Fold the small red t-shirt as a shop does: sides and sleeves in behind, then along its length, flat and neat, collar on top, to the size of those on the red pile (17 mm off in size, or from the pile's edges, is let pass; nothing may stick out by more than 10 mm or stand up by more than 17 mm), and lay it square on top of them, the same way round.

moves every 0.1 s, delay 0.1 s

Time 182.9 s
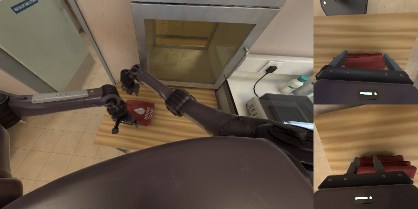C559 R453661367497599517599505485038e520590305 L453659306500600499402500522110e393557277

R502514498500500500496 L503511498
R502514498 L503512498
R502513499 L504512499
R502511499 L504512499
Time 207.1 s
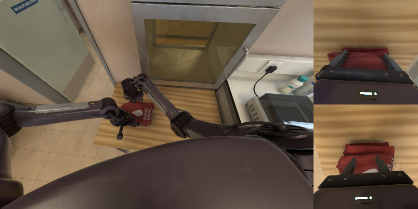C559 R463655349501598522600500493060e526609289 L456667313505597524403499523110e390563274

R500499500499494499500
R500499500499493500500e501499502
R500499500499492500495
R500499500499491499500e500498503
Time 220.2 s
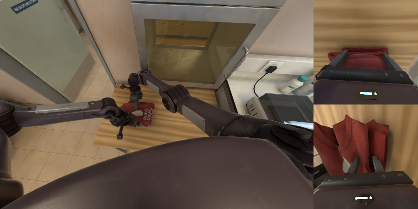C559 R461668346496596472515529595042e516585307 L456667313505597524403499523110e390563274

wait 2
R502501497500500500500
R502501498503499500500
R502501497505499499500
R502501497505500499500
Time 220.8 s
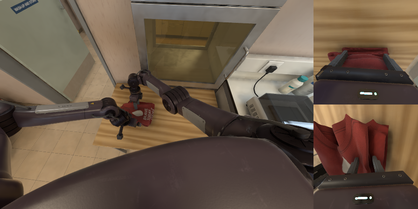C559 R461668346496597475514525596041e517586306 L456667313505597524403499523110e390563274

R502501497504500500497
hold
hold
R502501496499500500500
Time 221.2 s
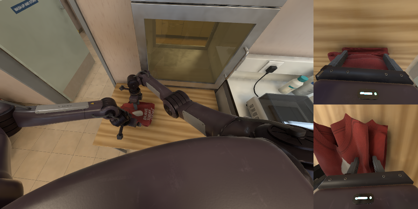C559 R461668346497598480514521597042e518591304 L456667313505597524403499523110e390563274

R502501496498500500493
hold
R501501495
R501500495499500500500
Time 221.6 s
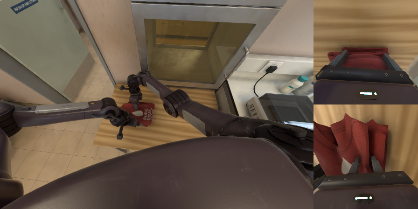C559 R461668346497598478514522597035e518590304 L456667313505597524403499523110e390563273

R501501495498500500496
hold
R501501496498500501500
R501500496498500501500
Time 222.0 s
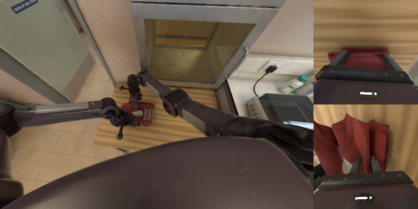C559 R461668345497597477514523596032e517589304 L456667313505597524403499523110e390563274

R502500496498500500496
R502501495498500500500
R501501496498500500500
R501501495498500501500
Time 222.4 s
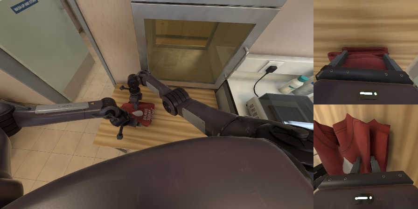C559 R461668345497596474514526595028e517587305 L456667313505597524403499523110e390563273

R501500495498500501496
R502501495498500500500
R502501496498500500500
R502501495497500501500
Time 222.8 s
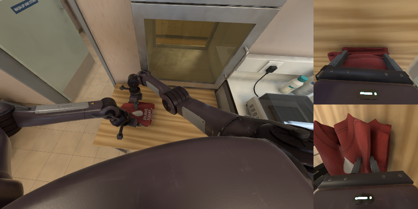C559 R460668344496596472514528595025e517587306 L456667313505597524403499523110e390563273

R501500495497500501496
hold
R501501495498500500500
R501501495497500500500
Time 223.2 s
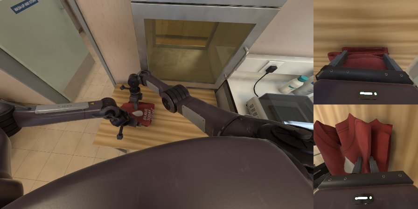C559 R460668344496595469514532594022e516585307 L456667313505597524403499523110e390563273

R502501495497500500496e496483507
R502500496e497484507
Re499493503
R503500496499500501500
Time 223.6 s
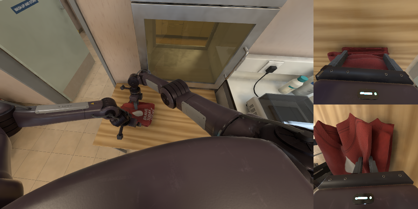C559 R460668344496594466514534593019e515580309 L456667313505597524403499523110e390563274

R503500495e499495502
hold
hold
hold
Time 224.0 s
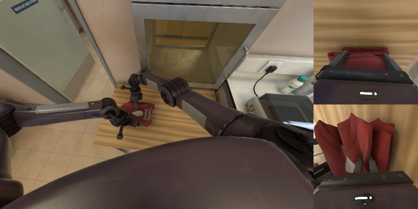C559 R461668343495594466513535593018e515578310 L456667313505597524403499523110e390563274

R502500496499500500496
hold
R502500496500500500495
hold
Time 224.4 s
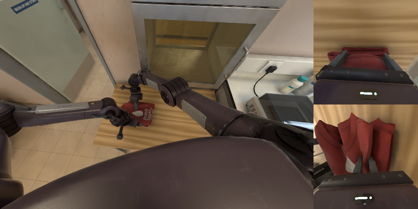C559 R461668343495594465514535593015e515578310 L456667313505597524403499523110e390563274

hold
hold
hold
R501501497e503509497
R501501497500500500493e503514495
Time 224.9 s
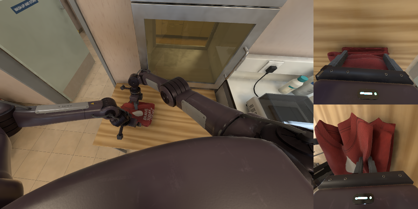C559 R461668343495594465514535593015e515578310 L456667313505597524403499523110e390563274

R502500496e503512495
R502500496500500500493e502507497
hold
R502501497500500500495
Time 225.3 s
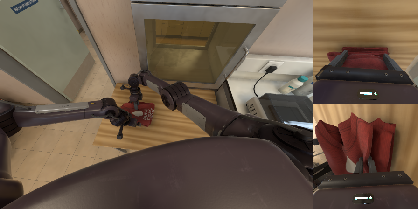C559 R460668343495594465513535593009e516582308 L456667313505597524403499523110e390563274

hold
hold
hold
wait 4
R502501497
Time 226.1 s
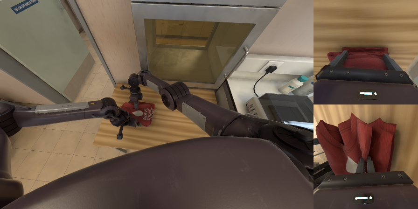C559 R460668343495593465513536593007e516582308 L456667313505597524403499523110e390563274

R502499498502501500500e501508496
R502498499503501500500e502510495
R503497499503501499500
R503496500504501499500
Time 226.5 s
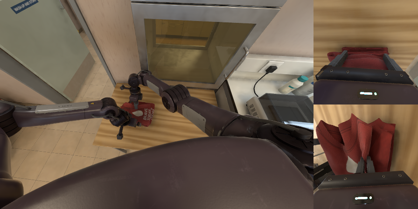C559 R461667343495594467514533593007e516585307 L456667313505597524403499523110e390563274

R503496500505501499500
R504497501505501499500
R505498501504502500500
R505498502504502500500
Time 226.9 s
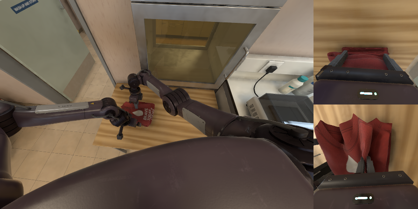C559 R461666343496596474516527595006e517588305 L456667313505597524403499523110e390563273

R505499502504501499500
R505499503504501499500
R505499503504502499500
R505498504505502499500
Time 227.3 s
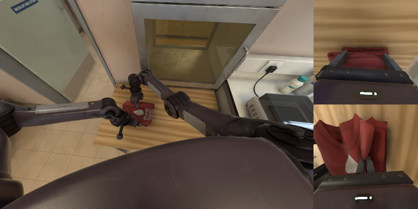C559 R463666345496598480519520596006e519593303 L456667313505597524403499523110e390563273

R506498504505501499500
R507499504504501499500
R506499504503501500500
R505500503503501500500e503504498
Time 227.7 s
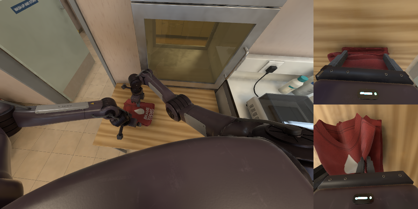C559 R465666347497599486521514597006e521595302 L456667313505597524403499523110e390563274

R503500502e501503498
R502499500
hold
hold
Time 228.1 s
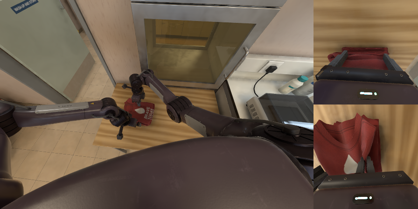C559 R465666348497599488521513597006e522596301 L456667313505597524403499523110e390563273

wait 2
R502499500501500500500
R502499501502500499500
R503499502502500499500
R503498502502500500500
R503498503503500500500
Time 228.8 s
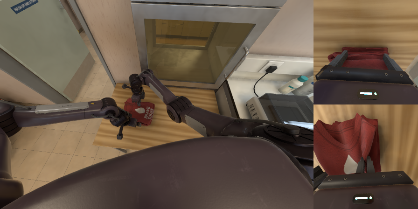C559 R466666349498599490521510597006e522597301 L456667313505597524403499523110e390563274

R502499503503500499500
R502499503502501499500
R503498503502501499500
R503498502502500500500
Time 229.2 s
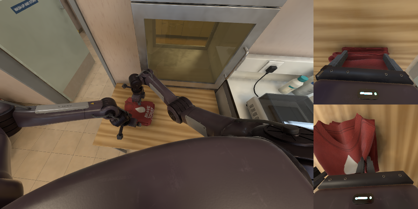C559 R466665351499600493522507597006e523597301 L456667313505597524403499523110e390563274

R502499501502500500500
hold
hold
hold
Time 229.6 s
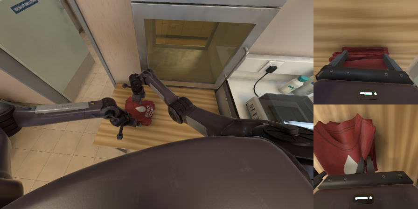C559 R467665352499600495522505597006e524598301 L456667313505597524403499523110e390563273

hold
hold
R501498500
hold
R501499499
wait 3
R501500498501499500500
R500501497
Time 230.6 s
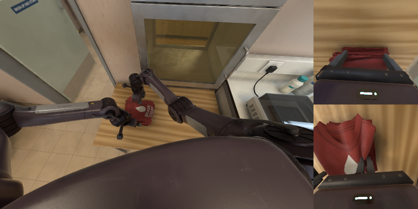C559 R466665352499600495522505597006e524598301 L456667313505597524403499523110e390563273

R500501497502499500500
R501501497502499500500
R501501497502499500500
R501501497501499500506
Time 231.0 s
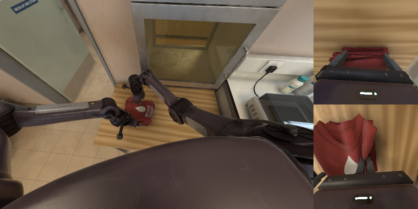C559 R466666352499600497521503598006e524599300 L456667313505597524403499523110e390563273

R502501498
R502501500500500500513
R502501502
R503500503500500500520
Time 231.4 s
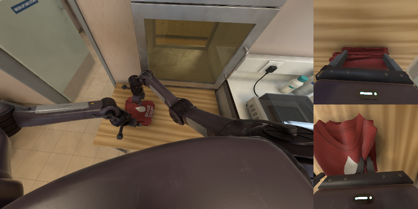C559 R466666352499600498520502598006e525599300 L456667313505597524403499523110e390563274

R503499503
R502499502500500500507
R502499502
R502499502500500500505
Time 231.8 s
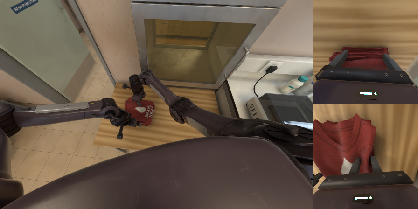C559 R467667353500600498520502598033e525598301 L456667313505597524403499523110e390563273

R502499503
R502499502
R502497500501500500500
R501494499503500500500
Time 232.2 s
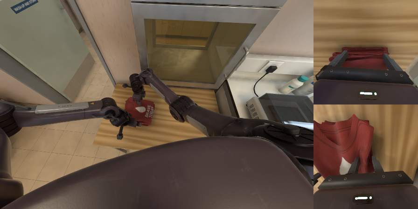C559 R467667355500600498520502598038e525597302 L456667313505597524403499523110e390563273

R501491499504500499500
R501489499504500499500
R500487499505500499500
R501487499505500499503
